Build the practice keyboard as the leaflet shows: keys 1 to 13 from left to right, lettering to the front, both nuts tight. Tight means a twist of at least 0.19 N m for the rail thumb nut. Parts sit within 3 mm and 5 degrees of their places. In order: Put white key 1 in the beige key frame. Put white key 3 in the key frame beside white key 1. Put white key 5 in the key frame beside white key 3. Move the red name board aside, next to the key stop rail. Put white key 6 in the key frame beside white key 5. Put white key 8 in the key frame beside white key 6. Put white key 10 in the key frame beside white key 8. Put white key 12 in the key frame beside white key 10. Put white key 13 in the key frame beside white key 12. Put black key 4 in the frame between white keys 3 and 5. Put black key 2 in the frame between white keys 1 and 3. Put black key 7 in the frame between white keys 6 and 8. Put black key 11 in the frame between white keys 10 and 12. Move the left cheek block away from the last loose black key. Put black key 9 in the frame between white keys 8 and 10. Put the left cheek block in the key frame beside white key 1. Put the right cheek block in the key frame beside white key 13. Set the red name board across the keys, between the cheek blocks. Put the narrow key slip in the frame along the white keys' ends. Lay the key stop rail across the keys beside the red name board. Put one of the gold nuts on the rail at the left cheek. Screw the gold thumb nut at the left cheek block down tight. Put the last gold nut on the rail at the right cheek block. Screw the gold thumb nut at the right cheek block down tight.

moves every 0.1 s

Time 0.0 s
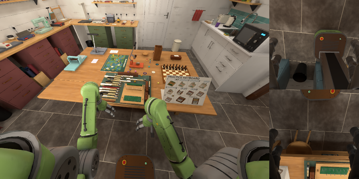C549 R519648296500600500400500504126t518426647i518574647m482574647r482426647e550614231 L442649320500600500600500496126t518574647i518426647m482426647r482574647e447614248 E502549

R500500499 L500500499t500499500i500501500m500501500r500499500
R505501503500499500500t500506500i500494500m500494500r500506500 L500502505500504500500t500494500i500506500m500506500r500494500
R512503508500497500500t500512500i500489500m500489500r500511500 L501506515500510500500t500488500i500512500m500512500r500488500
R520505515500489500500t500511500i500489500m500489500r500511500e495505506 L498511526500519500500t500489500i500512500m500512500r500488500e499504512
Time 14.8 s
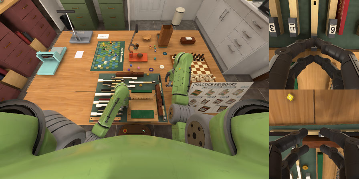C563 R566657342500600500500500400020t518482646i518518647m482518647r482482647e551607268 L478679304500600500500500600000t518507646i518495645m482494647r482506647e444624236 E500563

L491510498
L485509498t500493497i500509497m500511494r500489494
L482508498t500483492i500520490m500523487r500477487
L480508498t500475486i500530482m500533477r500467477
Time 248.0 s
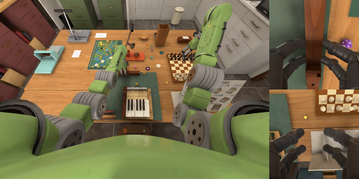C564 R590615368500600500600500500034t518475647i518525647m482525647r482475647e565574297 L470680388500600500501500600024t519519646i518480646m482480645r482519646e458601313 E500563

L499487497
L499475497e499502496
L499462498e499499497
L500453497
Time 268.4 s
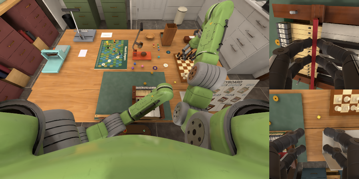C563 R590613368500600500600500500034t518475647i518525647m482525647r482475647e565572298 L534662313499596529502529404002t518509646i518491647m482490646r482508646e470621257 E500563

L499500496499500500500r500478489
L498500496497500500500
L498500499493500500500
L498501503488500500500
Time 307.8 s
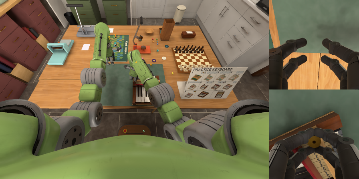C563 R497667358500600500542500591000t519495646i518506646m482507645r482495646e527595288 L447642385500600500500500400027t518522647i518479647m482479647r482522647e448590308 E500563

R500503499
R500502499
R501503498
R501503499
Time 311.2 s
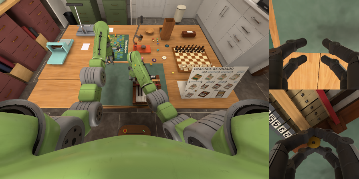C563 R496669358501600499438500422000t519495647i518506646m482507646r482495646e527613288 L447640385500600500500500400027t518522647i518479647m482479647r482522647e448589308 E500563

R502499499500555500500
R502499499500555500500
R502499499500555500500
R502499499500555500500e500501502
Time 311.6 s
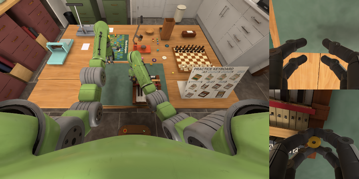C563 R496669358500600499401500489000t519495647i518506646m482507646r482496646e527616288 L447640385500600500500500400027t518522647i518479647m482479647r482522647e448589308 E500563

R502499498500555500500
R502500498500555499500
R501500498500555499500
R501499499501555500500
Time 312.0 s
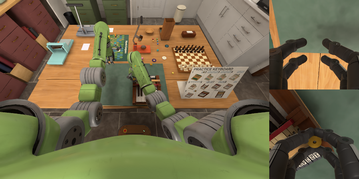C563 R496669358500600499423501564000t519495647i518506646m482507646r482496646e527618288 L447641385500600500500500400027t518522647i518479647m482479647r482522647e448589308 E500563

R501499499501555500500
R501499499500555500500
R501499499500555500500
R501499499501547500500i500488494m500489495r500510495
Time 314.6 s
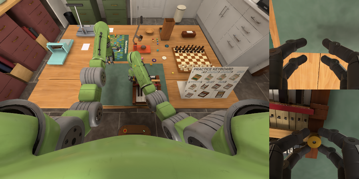C563 R496669359501600499403500475013t519485646i518515646m482514647r482485646e526617288 L447641385500600500500500400027t518522647i518479647m482479647r482522647e448589308 E500563

R501499499500446500500
R500499499500446500500
R500499498500446500500
R501499499500446500500
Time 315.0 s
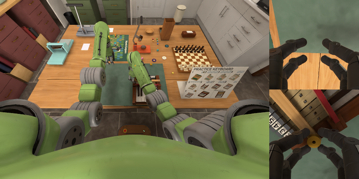C563 R496669358501600500441500419013t519485646i518515646m482514647r482485646e526615288 L447641385500600500500500400027t518522647i518479647m482479647r482522647e448589308 E500563

R501500499500446500500
R501499499499445500500
R500499499500445500500
R500499499500446500500
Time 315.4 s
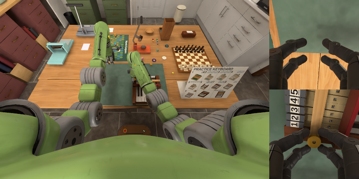C563 R496669359501600500526500403013t519485646i518515646m482514647r482485646e527612288 L447641385500600500500500400027t518522647i518479647m482479647r482522647e448589308 E500563

R501500498500446500500
R501499498500446501500
R501499499500446501500
R501499499500446500500
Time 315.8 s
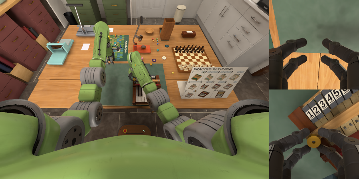C563 R496669359500600500587500450013t519485646i518515646m482514647r482485646e527610287 L447641385500600500500500400027t518522647i518479647m482479647r482522647e448589308 E500563

R501499499500446500500
R500499499500446500500
R500499499500446500500
R500500498500445500500
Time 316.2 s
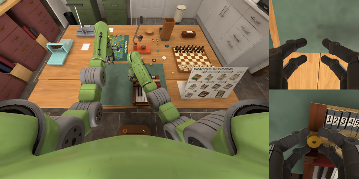C563 R496669358501600500597499526013t519485646i518515646m482514647r482485646e527607287 L447641385500600500500500400027t518522647i518479647m482479647r482522647e448589308 E500563

R501499499500445500500t500502500i500498500m500497500r500502500
R501499499500446500500t500505500i500496500m500495500r500505500
R501499499500450501500i500496500m500494500
R501499499500468501500t500505500i500496500m500494500r500505500
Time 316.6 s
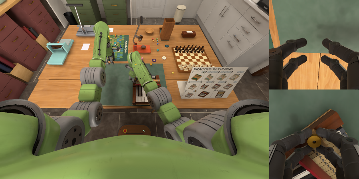C563 R496669358500600500554500584005t519490646i518511646m482510647r482489646e527604287 L447641385500600500500500400027t518522647i518479647m482479647r482522647e448589308 E500563

R501499499500487500500t500505500i500495500m500494500r500505500
Rm500495500r500505500
Rt500504500i500495500r500505500
Rt500501499i500498499m500497498r500502499
Rt500505498i500493497m500491496r500507497
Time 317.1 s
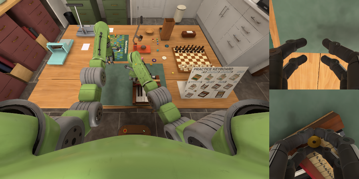C563 R496669358500600500549500587000t519494647i518508647m482506648r482493647e527604287 L447641385500600500500500400027t518522647i518479647m482479647r482522647e448589308 E500563

R501500499500504500500r500507497
R501499499500522500500t500506498i500493497r500508497
R501499499500542500500t500506498i500492497m500490496r500509496
R500499499500553500500t500507497i500491496m500488495r500510495
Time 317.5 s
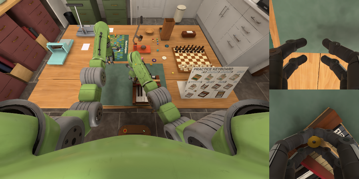C563 R496669359500600500573500568000t519494647i518506646m482506647r482494647e527605287 L447641385500600500500500400027t518522647i518479647m482479647r482522647e448589308 E500563

R501499499500555500500t500508496i500490495m500487494r500511495
R501499498501555500500t500509496i500488495m500486493r500513494
R501499498501555500500i500487494m500485492r500514493
R500499498500554500500
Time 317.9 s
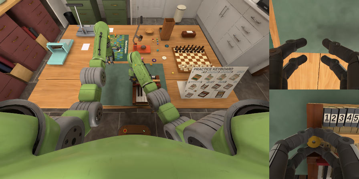C563 R496669358500600500600500495000t519495647i518506646m482505647r482494646e527609287 L447641385500600500500500400027t518522647i518479647m482479647r482522647e448589308 E500563

R500499499500554500500m500485493
R500499499500555500500
R500499499500555500500
R501499499500555500500
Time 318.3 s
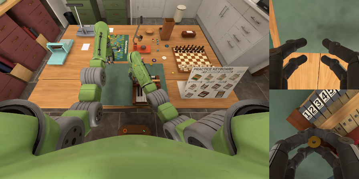C563 R496669358500600500574500433000t519494647i518506646m482505647r482494646e527611288 L447641385500600500500500400027t518522647i518479647m482479647r482522647e448589308 E500563

R501499499500554500500
R501499499500554500500
R501499499500555500500r500513494
R501499499500555499500
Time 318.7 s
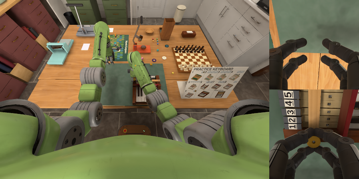C563 R496669358500600500494500400000t519495647i518506646m482505647r482494646e527614288 L447641385500600500500500400027t518522647i518479647m482479647r482522647e448589308 E500563

R501499499500555499500
R501500499501554500500
R501499499501554500500
R501499499500555500500
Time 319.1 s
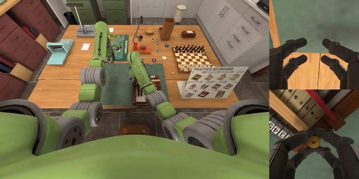C563 R496669358501600500425500434000t519495647i518506646m482505647r482494646e527617288 L447641385500600500500500400027t518522647i518479647m482479647r482522647e448589308 E500563

R501499499500555500500
R502499499500555500500
R501499498500554500500
R501499498500554500500
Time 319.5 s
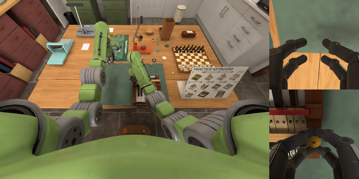C563 R496669358500600499400500497000t519495647i518506646m482505647r482494646e526619288 L447641385500600500500500400027t518522647i518479647m482479647r482522647e448589308 E500563

R501499498500555500500r500513494
R501499498500555500500
R501499498501555500500
R501499498501555500500
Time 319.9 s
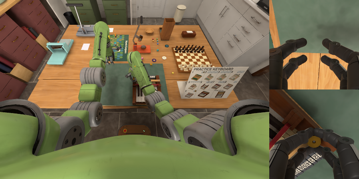C564 R496669358500600500435500576000t519495647i518506646m482505647r482494646e526621289 L447641385500600500500500400027t518522647i518479647m482479647r482522647e448589308 E500563

R501499498500554500500
R501499498500554501500
R501499499500551500500
R501499499500533500500t499505497i500493496m500491495r500508496
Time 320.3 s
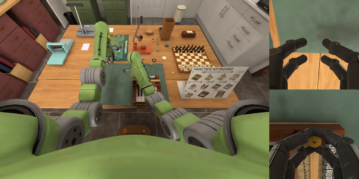C563 R496669358500600500506500600000t519495647i518506646m482505647r482494646e526623289 L447641385500600500500500400027t518522647i518479647m482479647r482522647e448589308 E500563

R501499499t499497499i500502499m500501498r500499499
R501499499501502500500t499492500i500508500m500508499r500492500
Rt500492500i500508501m500509500r500492500
Ri500509502r500493501
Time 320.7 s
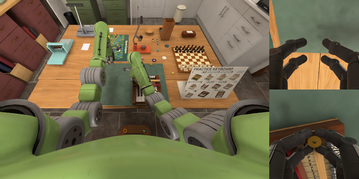C563 R496669358500600500517500598007t518488646i518511646m482511646r482489646e526623289 L447641385500600500500500400027t518522647i518479647m482479647r482522647e448589308 E500563

Ri500505501
Ri500502500
hold
Ri500499500
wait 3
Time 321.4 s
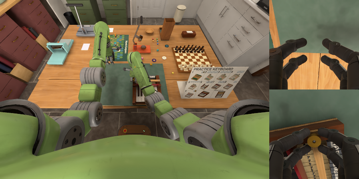C563 R496669359500600500517500599013t519486646i518515647m482515647r482486647e526623289 L447641385500600500500500400027t518522647i518479647m482479647r482522647e448589308 E500563

R500500499500497500500
R500500499500478500500
R501499499500458500500
R501499498499448500500
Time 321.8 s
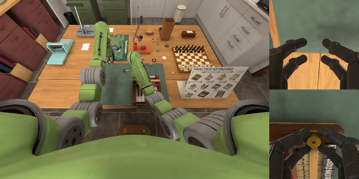C563 R496669359500600500487500599012t519486646i518514647m482515647r482486647e526623289 L447641385500600500500500400027t518522647i518479647m482479647r482522647e448589308 E500563

R501499498499446500500
R500500498500446500500
R500499499500446500500
R501499499500446500500
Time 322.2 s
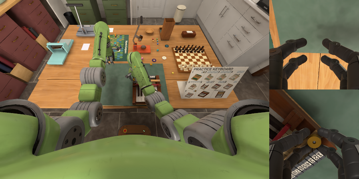C563 R496670358500600500421500561012t519486646i518514647m482515647r482486647e526621289 L447641385500600500500500400027t518522647i518479647m482479647r482522647e448589308 E500563

R501499499500446500500
R501500499500445500500
R500499499500445500500
R500499499500446500500
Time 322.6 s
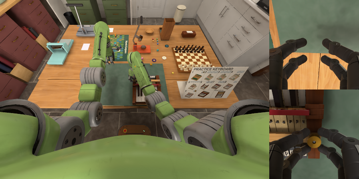C563 R496670358500600500401500487012t519486646i518514647m482515647r482486647e526620288 L447641385500600500500500400027t518522647i518479647m482479647r482522647e448589308 E500563

R501499499500446500500
R501499499500446500500
R501499498500446500500
R500499499500446500500
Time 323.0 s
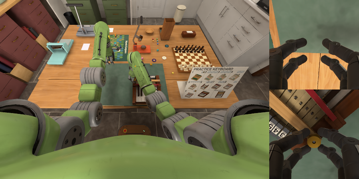C563 R496669358500600500432500427012t519486646i518514647m482515647r482486647e527618288 L447641385500600500500500400027t518522647i518479647m482479647r482522647e448589308 E500563

R500499499500445500500
R500499499500445500500
R501500498500446500500
R501499499500446500500
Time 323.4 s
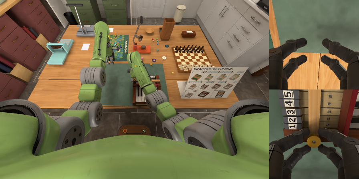C563 R496670358500600500514500401012t519486646i518514647m482515647r482486647e527616288 L447641385500600500500500400027t518522647i518479647m482479647r482522647e448589308 E500563

R501499499500446500500
R501499499500446500500
R501500498500446500500
R501499499501445500500
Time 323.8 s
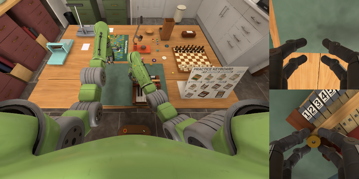C563 R496670358501600500580499440012t519486646i518514647m482515647r482486647e527613288 L447641385500600500500500400027t518522647i518479647m482479647r482522647e448589308 E500563

R500499499500445500500
R500499499500446500500
R500499499500446500500
R501499499500446500500
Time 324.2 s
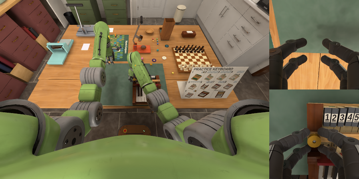C563 R496670358501600500600499504012t519486646i518514647m482515647r482486647e527611287 L447641385500600500500500400027t518522647i518479647m482479647r482522647e448589308 E500563

R501499499500446500500t500502500i500497500m500497500r500503500
R501499499500446501500t500504500i500495500m500495500r500505500
R501500499500449500500i500495500m500495500r500505500
R501499499500467500500t500504500i500495500m500495500r500506500
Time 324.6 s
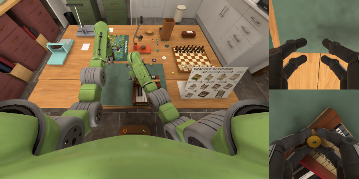C563 R496670359500600501561500579005t519489646i518511647m482511647r482489647e527608287 L447641385500600500500500400027t518522647i518479647m482479647r482522647e448589308 E500563

Rt500504500i500495500m500495500r500506500e499492503 Le500500502
Rt500504500i500495500m500495500r500506500
Rt500504501i500496500m500495500
R501500498500500500500t500501499i500497498m500496498r500504498
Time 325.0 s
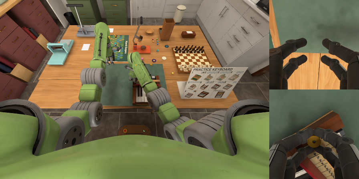C563 R496670359500600500552500585000t519492647i518507647m482508647r482494647e527607287 L447642385500600500500500400027t518522647i518479647m482479647r482522647e448591308 E500563

Rt500506498i500491496m500490496r500510496
R500500499500504500500m500491496r500509496
R500499499500522500500
R501499499500542500500i500491497
